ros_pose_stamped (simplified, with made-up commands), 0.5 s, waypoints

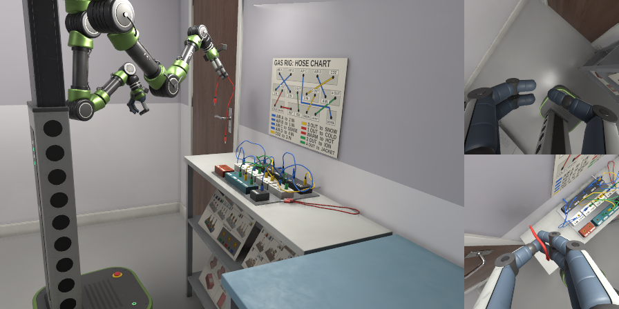R 689 8 1282, 39 -36 -85, -69 -73 0, 0, tips 0 -3 145, 12 2 146, -12 2 147. L 359 342 1057, 11 33 -94, 48 -84 -24, 16, tips 0 17 130, 12 -16 131, -12 -16 130. Base. Camera -283 -1559 1334, 54 81 -24, 84 -54 3
right_pose: {position: {x: 0.6886, y: 0.0083, z: 1.2823}, orientation: {x: 0.893, y: -0.356, z: 0.256, w: 0.100}}
right_gripper: {position: 0.0000}
right_thumb: {thumb_x: 0.0000, thumb_y: -0.0031, thumb_z: 0.1450}
right_index: {index_x: 0.0115, index_y: 0.0021, index_z: 0.1464}
right_middle: {middle_x: -0.0115, middle_y: 0.0016, middle_z: 0.1471}
left_pose: {position: {x: 0.3586, y: 0.3421, z: 1.0573}, orientation: {x: -0.955, y: -0.239, z: -0.092, w: 0.149}}
left_gripper: {position: 0.0161}
left_thumb: {thumb_x: 0.0000, thumb_y: 0.0171, thumb_z: 0.1298}
left_index: {index_x: 0.0115, index_y: -0.0160, index_z: 0.1307}
left_middle: {middle_x: -0.0115, middle_y: -0.0161, middle_z: 0.1305}
base: {forward: 0.0000, left: 0.0000, turn_left: 0.000}

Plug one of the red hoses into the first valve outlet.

right_pose: {position: {x: 0.6885, y: 0.0083, z: 1.2824}, orientation: {x: 0.893, y: -0.356, z: 0.256, w: 0.100}}
right_thumb: {thumb_x: 0.0000, thumb_y: 0.0098, thumb_z: 0.1384}
right_index: {index_x: 0.0115, index_y: -0.0081, index_z: 0.1415}
right_middle: {middle_x: -0.0115, middle_y: -0.0096, middle_z: 0.1418}
left_pose: {position: {x: 0.3586, y: 0.3420, z: 1.0573}, orientation: {x: -0.955, y: -0.239, z: -0.093, w: 0.149}}
left_thumb: {thumb_x: 0.0000, thumb_y: 0.0176, thumb_z: 0.1300}
left_index: {index_x: 0.0115, index_y: -0.0155, index_z: 0.1311}
left_middle: {middle_x: -0.0115, middle_y: -0.0153, middle_z: 0.1309}
base: {forward: 0.0000, left: -0.0002, turn_left: 0.000}
